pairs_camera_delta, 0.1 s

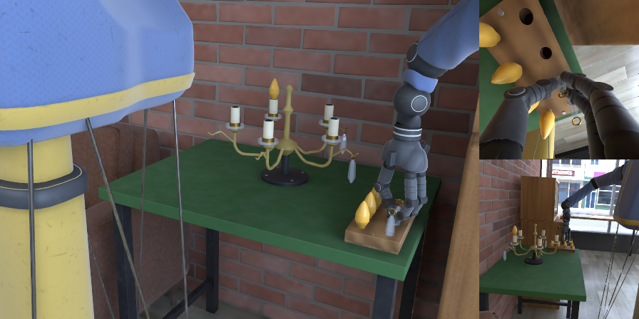R 367 122 1120, -2 95 31, 52 28 -81, 2, tips 0 -13 177, 15 11 178, -15 13 178. Base. Camera 520, 2 -95 -32

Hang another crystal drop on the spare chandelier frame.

position x=+0 y=+0 z=+0 grip=-2 thumb thumb_x=+0 thumb_y=+4 thumb_z=-2 index index_x=+0 index_y=-3 index_z=-1 middle middle_x=+0 middle_y=-5 middle_z=-2 | base forward=+0 left=+0 turn_left=+0.0
